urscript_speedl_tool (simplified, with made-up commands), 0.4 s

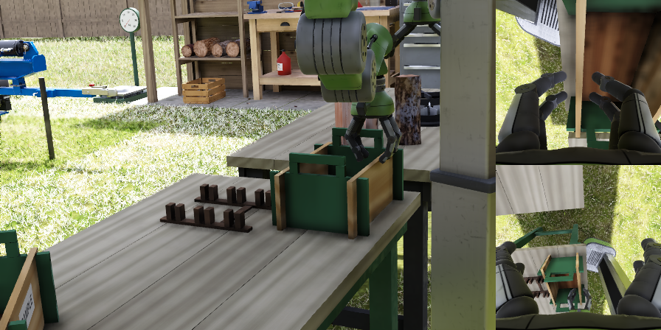R 445 263 1931, 0 100 0, 86 0 -51, 126, tips 19 -94 133, 18 95 133, -18 94 133, -18 -95 133. L 263 435 1625, 1 100 -1, -88 2 47, 37, tips 18 27 146, 18 -26 147, -18 -26 147, -18 26 146. Base. Camera 583, -2 26 96, 100 6 0

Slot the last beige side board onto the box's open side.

right: speedl(in_tool([0.000, 0.000, 0.000, 0.00, 0.00, 0.00]), a=5)
right: rq_move(0)
right: set_thumb([0.000, 0.000, 0.000])
right: set_index([0.000, 0.000, 0.000])
right: set_middle([0.000, 0.000, 0.000])
right: set_ring([0.000, 0.000, 0.000])
left: speedl(in_tool([0.002, -0.003, -0.191, 0.00, 0.00, 0.00]), a=5)
left: rq_move(78)
left: set_thumb([0.000, 0.048, 0.001])
left: set_index([0.000, -0.049, 0.001])
left: set_middle([0.000, -0.051, 0.001])
left: set_ring([0.000, 0.049, 0.001])
set_base([0.000, 0.000, 0.000])
